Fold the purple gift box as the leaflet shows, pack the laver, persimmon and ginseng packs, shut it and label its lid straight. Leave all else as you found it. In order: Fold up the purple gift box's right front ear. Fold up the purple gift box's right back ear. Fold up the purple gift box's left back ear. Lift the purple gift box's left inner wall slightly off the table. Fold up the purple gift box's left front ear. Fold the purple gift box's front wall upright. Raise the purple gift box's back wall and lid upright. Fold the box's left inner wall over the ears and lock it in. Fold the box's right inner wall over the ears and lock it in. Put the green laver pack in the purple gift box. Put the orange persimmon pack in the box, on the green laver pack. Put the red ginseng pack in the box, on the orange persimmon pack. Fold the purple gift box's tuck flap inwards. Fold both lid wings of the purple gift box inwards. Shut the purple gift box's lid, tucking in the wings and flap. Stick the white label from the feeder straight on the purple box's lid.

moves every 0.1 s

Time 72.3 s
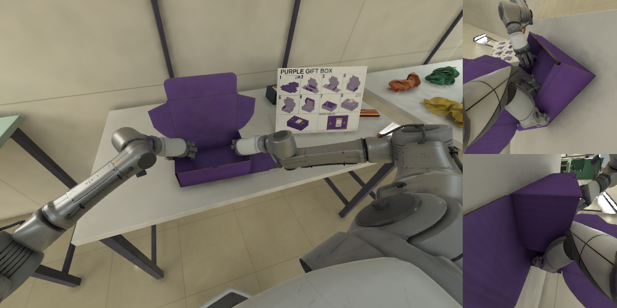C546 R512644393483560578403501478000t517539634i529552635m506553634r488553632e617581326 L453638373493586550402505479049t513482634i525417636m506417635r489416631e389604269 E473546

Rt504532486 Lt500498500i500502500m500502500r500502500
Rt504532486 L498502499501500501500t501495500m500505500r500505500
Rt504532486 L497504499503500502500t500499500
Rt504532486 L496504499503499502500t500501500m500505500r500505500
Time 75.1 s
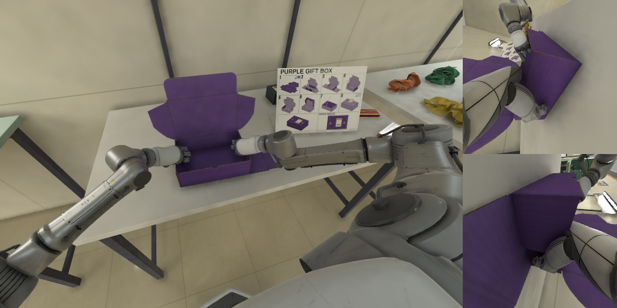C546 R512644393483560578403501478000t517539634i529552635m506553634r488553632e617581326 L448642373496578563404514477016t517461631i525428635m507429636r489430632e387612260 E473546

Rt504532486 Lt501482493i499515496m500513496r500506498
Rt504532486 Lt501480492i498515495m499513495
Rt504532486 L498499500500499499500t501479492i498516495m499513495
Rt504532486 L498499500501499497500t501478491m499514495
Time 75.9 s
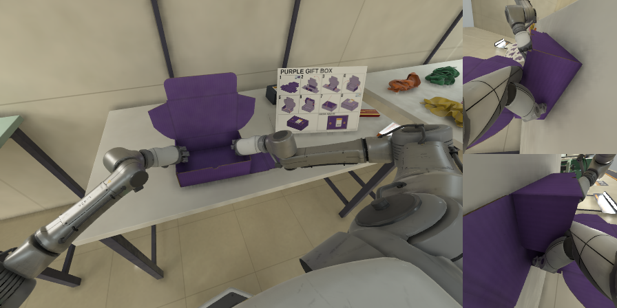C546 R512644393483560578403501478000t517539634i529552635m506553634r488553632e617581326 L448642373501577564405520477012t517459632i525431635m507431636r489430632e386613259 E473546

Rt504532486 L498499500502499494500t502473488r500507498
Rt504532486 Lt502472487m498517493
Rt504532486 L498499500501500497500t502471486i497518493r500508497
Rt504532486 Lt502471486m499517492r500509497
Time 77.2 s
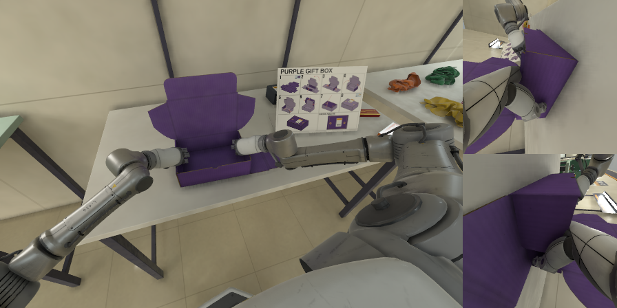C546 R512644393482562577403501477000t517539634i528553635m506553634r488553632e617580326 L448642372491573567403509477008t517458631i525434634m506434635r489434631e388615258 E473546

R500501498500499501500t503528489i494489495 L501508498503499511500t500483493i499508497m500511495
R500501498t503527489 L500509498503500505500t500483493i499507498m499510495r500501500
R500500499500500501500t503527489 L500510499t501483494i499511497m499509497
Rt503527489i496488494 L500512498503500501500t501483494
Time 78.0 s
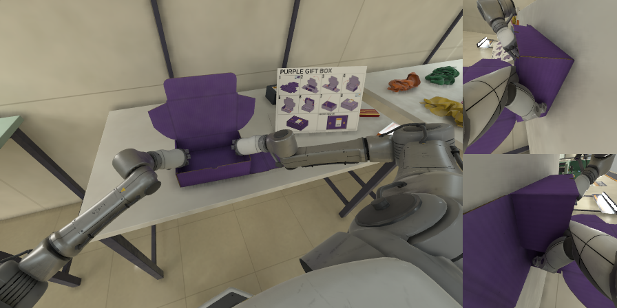C546 R512644393482562577403500477000t517540634i526553635m506554634r488553632e617580327 L448643373483571569403500476004t517459632i524439634m506438635r488436630e389616259 E473546

R500499500t502526489 L499519498t501481493
R500500500499500500500t502526489 L498520498506501501500t501481493
R499500500t502526490i498488495 L498521498507501502500t502481492r500501500
Rt502526490 L498521498t502481492
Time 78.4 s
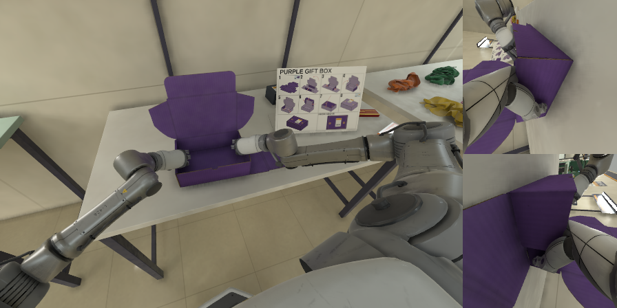C546 R511643393482562576403500477000t517540634i524553635m506554634r488554632e617580327 L448644373482570569403500475004t517460633i524439633m506439635r488437630e390617259 E473546

Rt502526490 L498521498507501501500t502480492
Rt502526489i497489495 Lt502480492r500501500
Rt502526489i497490495 Lt502480492
Rt501526489 Lt502480492
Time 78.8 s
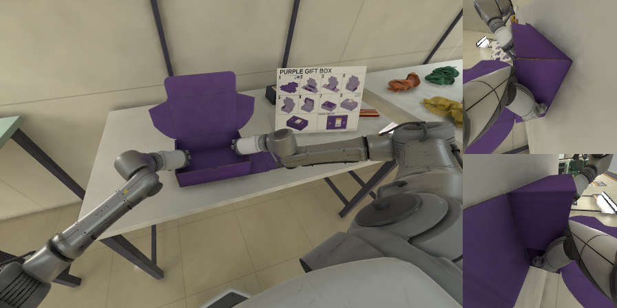C546 R511643393482562576403500477000t517540634i525553635m506554634r488554632e616580327 L448644373482570569403499475004t517460633i524440633m506439635r488438630e390618259 E473546

Rt501526489 Lt502480492r500501500
Rt501518493i498492497m500495497r500496498 Lt501486495i499505498m500504498
R499500501497500500500t500505498i499498499m500498499r500499499 Lt500496499i500501500m500501500
R499499501494500499500t500499500i500501500m499500500r500501500 Lt500501500i500499500m500499500r500499500
Rm500501500 L497519499508502501500
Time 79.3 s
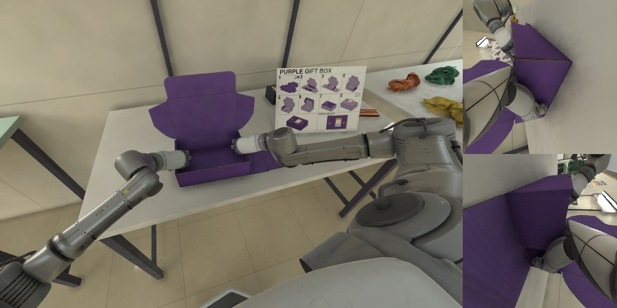C546 R511643393482564574403500477000t517538634i525554635m507554634r488554632e616577329 L448644373482571568403499475006t517462633i524440634m506439635r488438630e390618259 E473546

Rt500501500i500501500m500501500r500501500 L496517499508502501500t500499499i500499500m500498500r500498500
Rt500500499i500501500m500501500r500501500 L495512500506502500500t500499499i500498500r500498500
R499495500499500500500t500498500i500503500m500504500r500504500 L495506501503501500500t500501499i500496500m500496500r500496500
R501476498496500499500t499494499i500509500m500511500r500510500 L495500501502501499500t499506500i500491501m500491500r500492500
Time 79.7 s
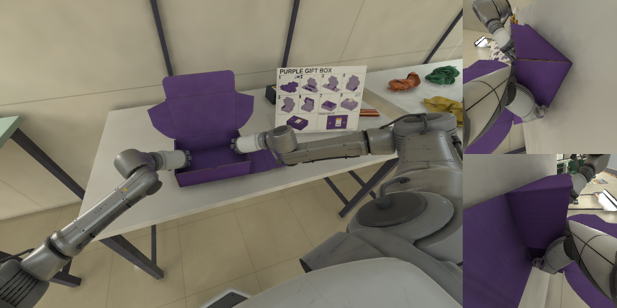C546 R511643393482567573403499477003t516537634i525556635m506556635r488557632e616574329 L448645372482573566403499475011t516464633i524437633m506436635r488435630e389616259 E473546

R505458496494500499500t499491500i500513501m500513501r500510499 L496490501501502498500t498511501i501487502m500488500r500489501
R511452495491500501500t498491500i500514501m500513501r500513499 L499471497500501498500t498513501i501486501m500487500r500488501
R518458496488501505500t498491500i500512500m500511500r500510499 L502455493499501499500t498513501i500486501m500488500r500488501
R529470500482501512500t498490500i500511500m500510500r500511500 L503449492499501500500t498512500i500487500m500489500r500488500e491478511
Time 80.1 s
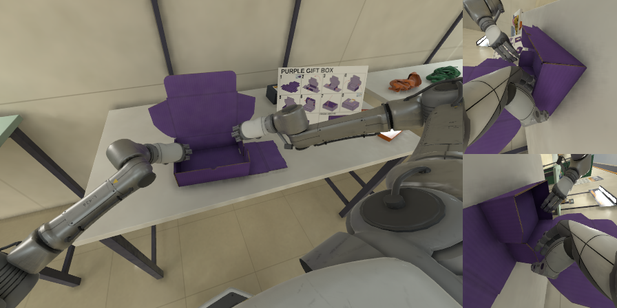C546 R517626391481575564403494478030t515527634i525572636m506573635r488571631e620552328 L448634371485575564403500476041t514478634i525420635m506421635r488421632e386610261 E473546

R538481503477502519500t498490500i500511500m500511500r500513500 L504454494497498498500t498511500i500488500m500489500r500489500
R542487505475502522500t498489500i500511500m500511500r500513500 L509470499493489494500t498511500i500489500m500489500r500489500
R542488506476502523500t498489500i500511500m500511500r500512500 L513486503489480489500t498511500i500489500m500489500r500489500
R542488506476503523500i500508500m500508500r500508500 L516495505487475487500t498511500i500489500m500489500r500489500
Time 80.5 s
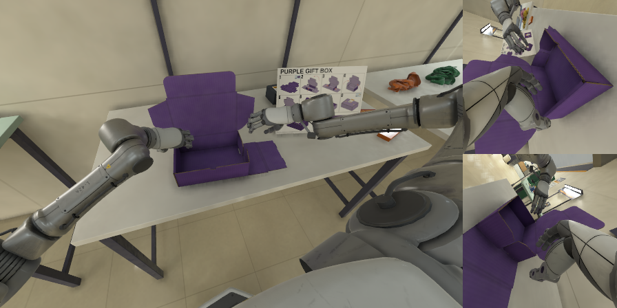C546 R532619392458583536409459488058t512513634i525587636m506587635r488587631e626549319 L451621370483582554408505462070t512492634i525405635m506406635r488406632e389607267 E473546

R542491505477503522500t500497500 L516497505487474487500t498511500i500489500m500489500r500489500
R540497504479502520500 L516497505487474487500t498510500i500490500m500490500r500490500
R536509504482502516500t500501500 L516498505487474486500t499506500i500495500
R528533504489501509500 L516498505487474486500i500499500e526498518
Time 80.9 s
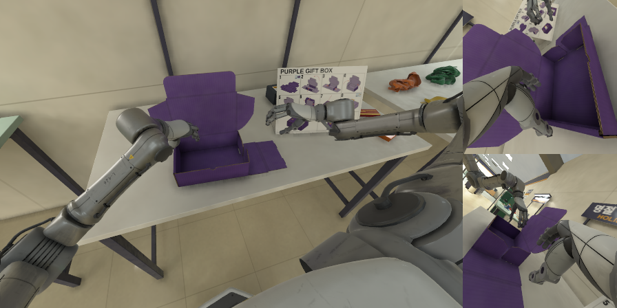C546 R546616393437576515424436506065t512510634i525591636m507591635r488591631e627552318 L457621371483593532427510432095t510504634i525392635m506394635r488394632e402611274 E473546

R520548504 L515499505487474487500i500501500e512485520
R509535501 L512501505487474487500e507482518
R502512499 L510506504488476487500e506485514
L509521501492484491500e501491506
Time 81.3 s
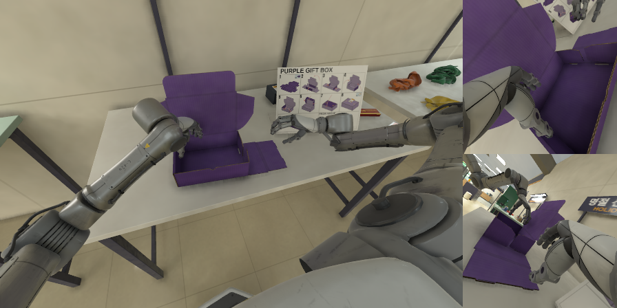C546 R553630394433573511427432510064t512511634i525591636m507591635r488591631e625562320 L464622373497600506464504407097t509505634i525393635m506393635r488392632e406604281 E473546

L506534500496492496500e499499500
L503525500e501503498
L501508499500499499500e502502500
hold
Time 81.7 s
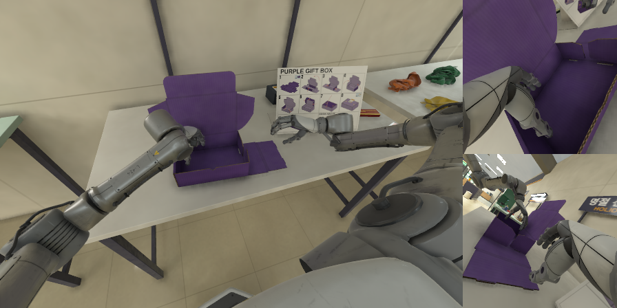C546 R553631394433574511427432510064t512511634i525591636m507591635r488591631e625562320 L467632373501600501472502404097t509505634i525393635m506393635r488392632e406605280 E473546

hold
L500499499
hold
R500499498
R500498497
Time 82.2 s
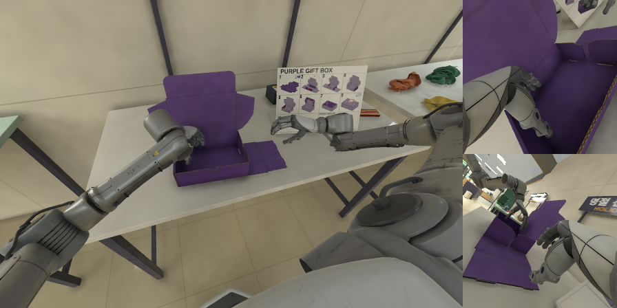C546 R553630394433574511427433510064t512511634i525591636m507591635r488591631e625562320 L467632373501600502472502404097t509505634i525393635m506393635r488392632e406605281 E473546

hold
hold
hold
R498507496500501500500 L497520499500502500500
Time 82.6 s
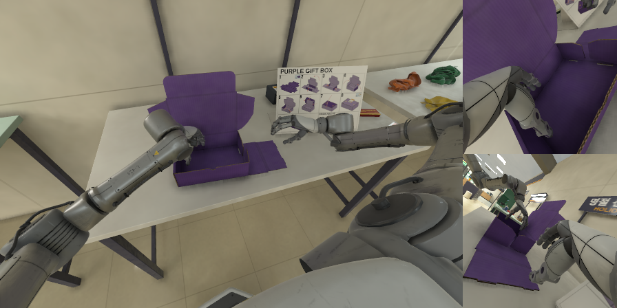C546 R553630394433574511427433510064t512511634i525591636m506591635r488591631e625562320 L467632373501600502471502404097t509505634i525393635m506393635r488392632e406605281 E473546

R497515494499502500500 L496539499500504500500
R497519493499502500500 L496538499
R498518493500502499500 L499525499501501500500
R498515495500502499500 L500519498
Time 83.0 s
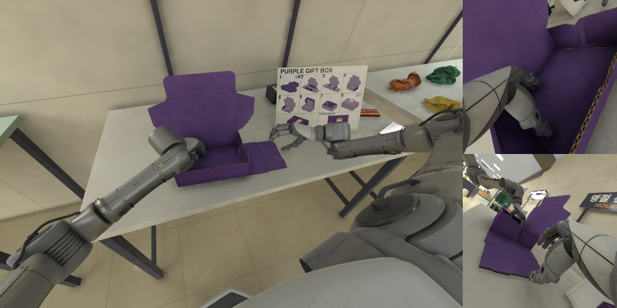C546 R552639391434574512427433513064t512511634i525591636m507591635r488591631e625566319 L466647374501600502468502405097t509506634i525393635m506393635r488392632e407610277 E473546

R496511496 L499516498
R492506497 L499515498
R488502498e496501505 Lt500498500m501499501
R487500498e497500504
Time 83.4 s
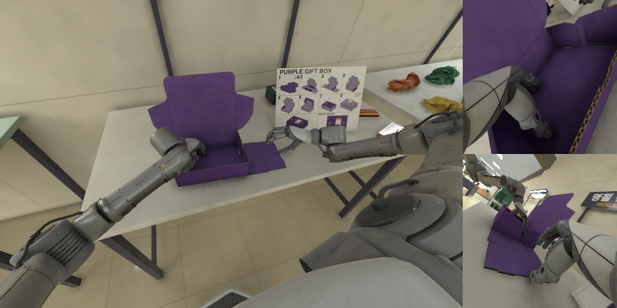C546 R549641391435575513427433514065t512510634i525591636m507591635r488591631e624568322 L466647375500600502468502405098t509507633i525393635m506394634r488392632e407611278 E473546

R488499498
R490496498 Lt501496501
R492491498t501505500 Lm502498502
R493486498t501509500 Lt501494501m502497502
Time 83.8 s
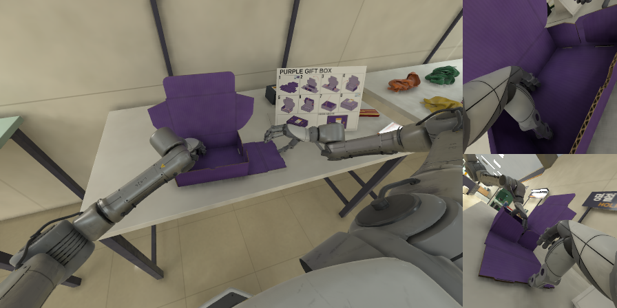C546 R547639391436575513426434513073t511502633i525591636m507591635r488591631e624566321 L465647375500600503468503405098t509508633i525393635m506395635r488392632e407611278 E473546

R493483498t502513500
R491482497t502515500 Lt501493502m502496502
R489481497t503517500 Lt501493502
R485482497t503518500 Lt501492502m502495501
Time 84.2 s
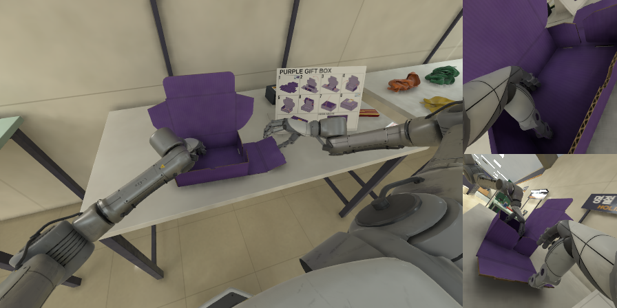C546 R545631391436576513425435513072t511503633i525591636m507591635r488591631e625560320 L465647375500600503468503405098t509507633i525393635m506394635r488392632e407611278 E473546

R482484496t503519500
R480487496t503521499 Lt501492502
R478490495t504522499 Lt501492502m502495501
R477493495t504522499 Lt501491502
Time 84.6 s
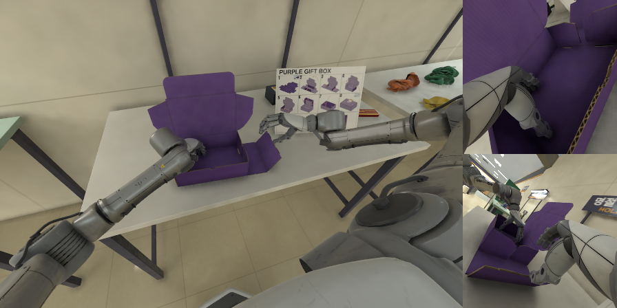C546 R539624390437576513425435513057t513517633i525591636m507591635r488591631e626556320 L465647375500600503468503405097t509506634i525393635m506393635r488392632e407611279 E473546

R481497497 L499515498m502495501
R503501502t501504500 Lt501492501
R527506506t498490502
R541519508t498486502
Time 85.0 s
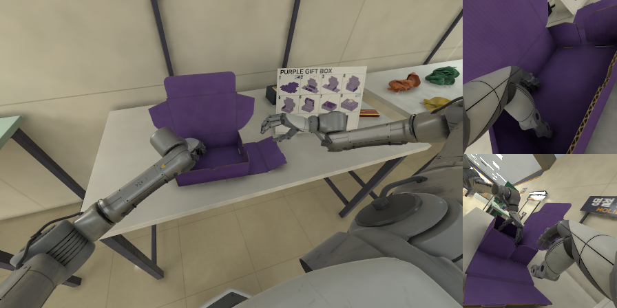C546 R544626390435575513427433514055t514520634i525591636m507591635r488591631e627557320 L466647375500600503469502405097t509506634i525393635m507393635r488392632e408611278 E473546

R540528508t498488501 Lt501491501
R525521506t499494500 Lm501496501
hold
Lm500495501
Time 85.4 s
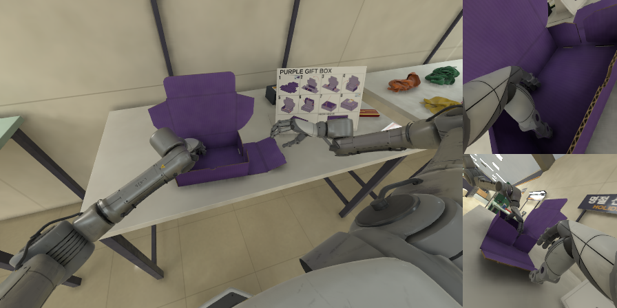C546 R553633392434574513427433514064t512511634i525591636m507591635r488591631e626562320 L465647375500600503469503405098t509507633i525393635m507393635r488392632e407611278 E473546

Lt501490502
Lt501490502
hold
R499501501 Lt502489502
R499501502
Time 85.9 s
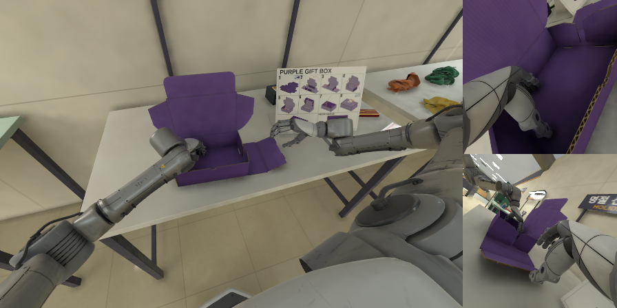C546 R553633392434574513427433514064t512511634i525591636m507591635r488591631e626562320 L465647375500600503468503405097t509506633i525393635m507393635r488392632e407611278 E473546

hold
hold
Lt502488503
hold
R502507500500501501500t501503500i500497500m500497500r500497500
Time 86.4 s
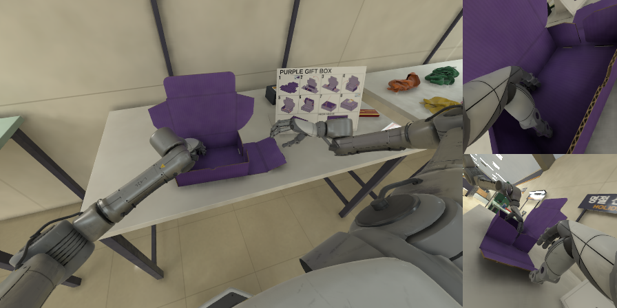C546 R553633393434574513427433514064t512511634i525591636m507591635r488591631e626563320 L465647375500600503468502405097t509506634i525393635m506393635r488392632e407611278 E473546

R505519499500503503500t501505500i500495500m500495500r500495500 Lt502488502m501495501
R502522497500503503500m500495500e498516501
R495515497t501504500i500495500m500495500r500495500e497510503
R486506497t500503500i500498500m500499500
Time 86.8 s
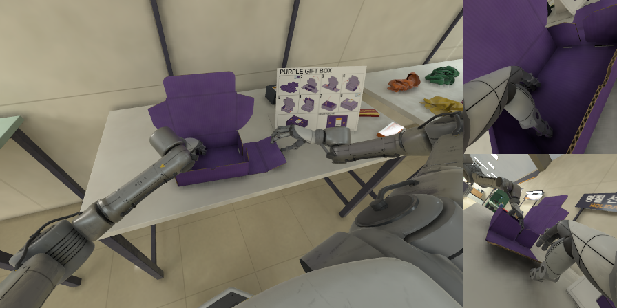C546 R552640392432572515430431516052t513517634i525585636m506585635r488585631e625568320 L465647375500600503468502405097t509506634i525393635m507393635r488392632e407611278 E473546

R479502496t501516498i499491499m500496499
R477492495t500501500i500499500m500498500
R479476496 Lt502488501
R480464496
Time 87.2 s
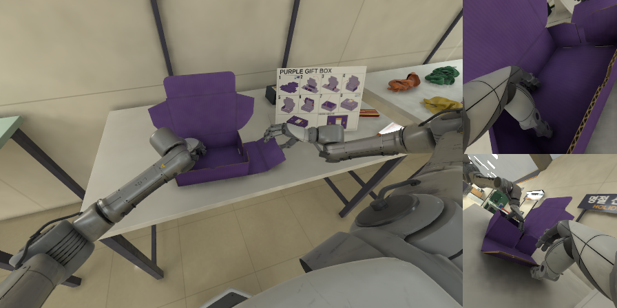C546 R543634390433572515429431516048t513519634i525583636m506583635r488584631e626565320 L465647375500600503468503405097t509506633i525393635m507393635r488392632e407611278 E473546

R478460496t500497500i500501500 Lm500494500
R473461495500500501500
R468463494t500501500
R464469493 Lt502487502m500495501
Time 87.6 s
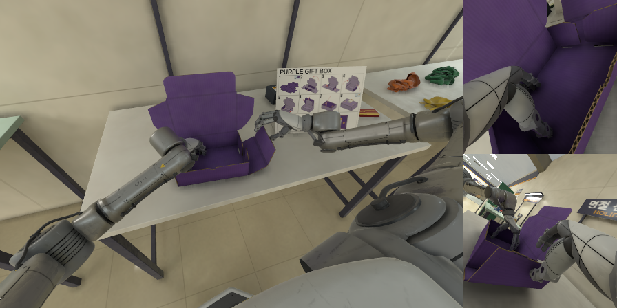C546 R531618388432572515430431516052t513515634i525583636m506583635r488584631e627556319 L465647375500600502468502405097t509506633i525393635m506392635r488392632e407611278 E473546

R460475492t501504500
R457483491e494503507
R454491490t501505500e491511512
R458498492 Lt502487503
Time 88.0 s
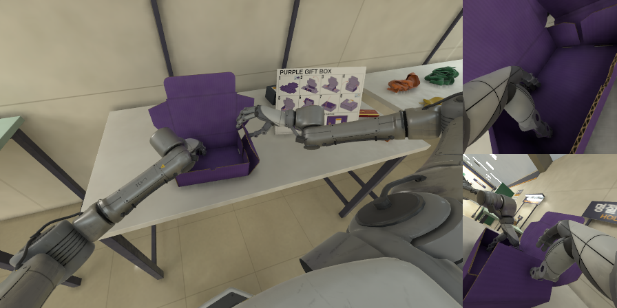C546 R513612384432572515430431516048t513519634i525583636m506583635r488584631e625557323 L466647375500600502468502405097t509506633i525393635m506392635r488392632e408611278 E473546

R469504494
R495500499 Lm501496501
R528488506 Lt502487502
R552482511t500499500
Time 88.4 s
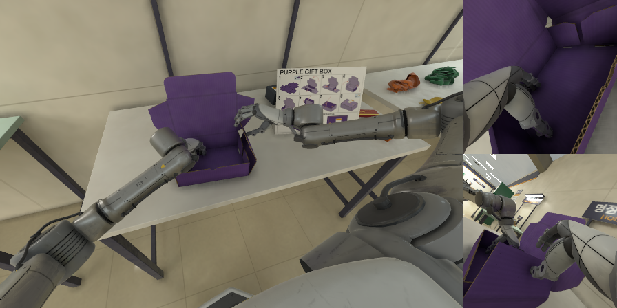C546 R516609384432572515430430516047t514520634i525583636m506583635r488584631e625557322 L466647375500600502468502405097t509506634i525393635m507393635r488392632e408611278 E473546

R559487512t500499499 Lt502486502
R560498513
R561508513t500499500 Lt502487502
R559520512501501503500
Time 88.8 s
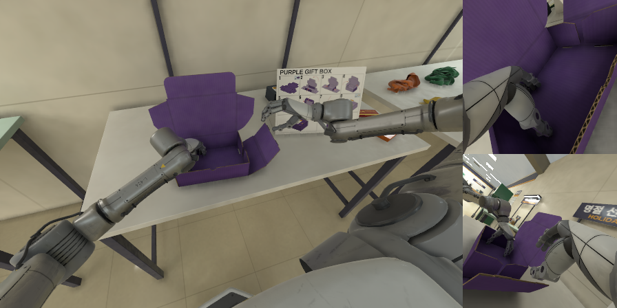C546 R542609390432571516431430516048t513519634i525583636m506583635r488584631e629547317 L466647375500600502468502405097t509505634i525393635m507392635r488392632e408611278 E473546

R556532509502503508500
R542531505502503509500 Lt502488502
R520517502 Lm500496501
R504505501
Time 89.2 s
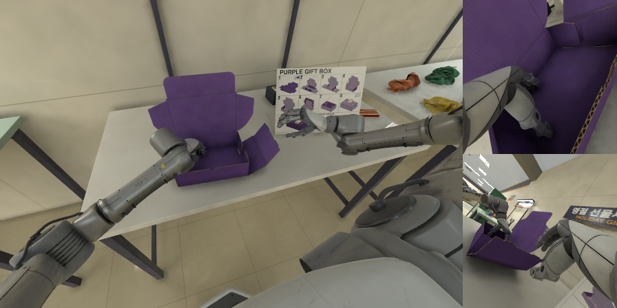C546 R556618391426564519438423516048t513519634i525583636m506583635r488584631e629554316 L465647375500600503468502405097t509506634i525393635m506393635r488392632e407611278 E473546

hold
hold
R495524501
R489542501e492533511
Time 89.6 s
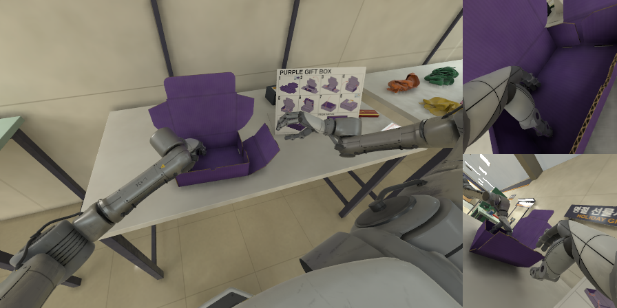C546 R554625392426564519438424516048t513519634i525583636m506583635r488584631e629557317 L465647375500600502468502405097t509505634i525393635m506392635r488392632e408611279 E473546

R480532499500499500500
R473505497500498500500 Lt502489502
R469488494500497500500 Lm501496501
R468482494500495499500
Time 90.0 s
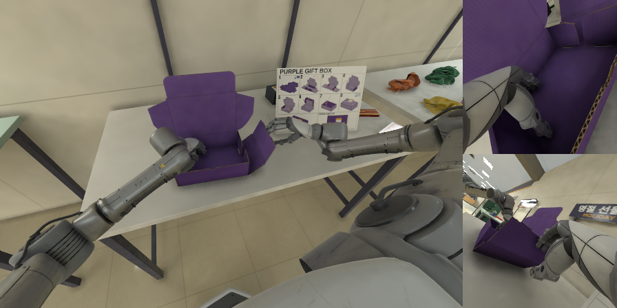C546 R545627390425564517438423514048t513519634i525583636m506583635r488584631e627563319 L465647375500600502468502405097t509506634i525393635m506393635r488392632e407611278 E473546

R468482496500492498500
R466485497500490496500
R465489498500488494500
R465492498500486492500 Lt502489501
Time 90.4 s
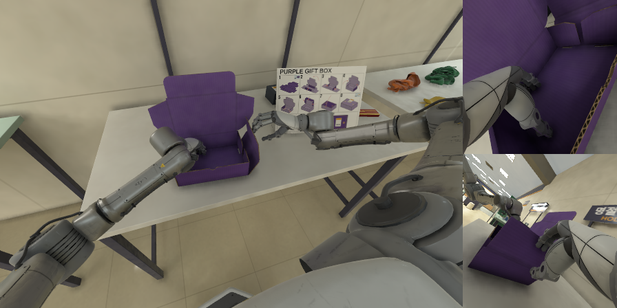C546 R529621388428569505431428503048t513519634i525583635m506583635r488584631e623562324 L465647375500600502468502405097t509506634i525393635m507393635r488392632e407611278 E473546

R470496499504487490500
R475498500508489489500
R478500499510490488500
R479502499511490488500 Lt502488502
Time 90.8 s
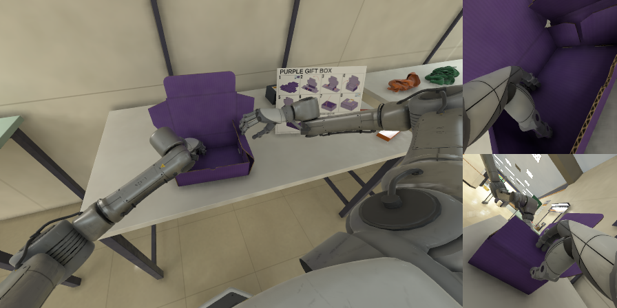C546 R519621388440580503421442483048t513519634i525583635m506583635r488584631e616560332 L466647375500600503468502405097t509506633i525393635m507392635r488392632e408611278 E473546

R481505498512494487500
R483507497513499486500
R485508496513502486500
R486510495513503487500
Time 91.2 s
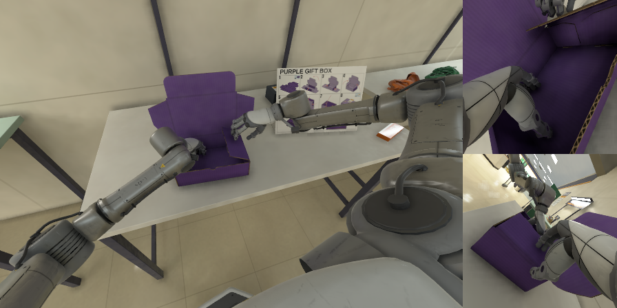C546 R513623387455588515412460473048t513519634i525583635m506583635r488584631e613556334 L466647375500600503468502405097t509506633i525393635m507392635r488392632e408611278 E473546

R488512495513504487500 Lt502488503
R490515496513504487500 Lt502487503
R491518496512505489500
R492521496511505491500i500502500
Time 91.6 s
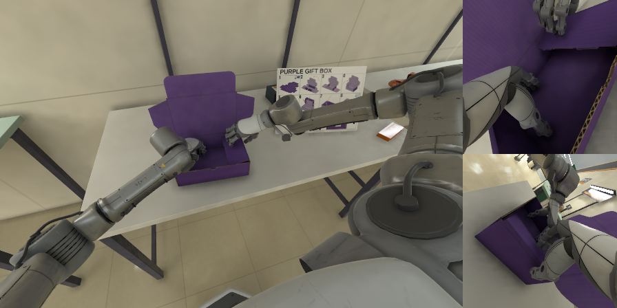C546 R509631386475590537405484474048t513519634i525583635m506583635r488584631e611552336 L466647375500600502468502405097t509505634i525393635m507392635r488392632e408611279 E473546

R494523497511505492500
R495522498510504492500
R497514499506503495500i501499500 Lt502488502m500497502
R499505500502501498500i501498500
